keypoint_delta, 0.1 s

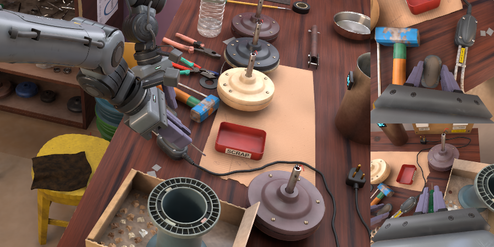R 51 615 653, 70 71 7, 9 0 -100, 13. L 16 761 911, 34 87 -36, -73 0 -68, 45. Camera 782, 6 66 75, 100 -9 0

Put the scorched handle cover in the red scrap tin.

R500500500501500488499500513 L501472499509500506493500493
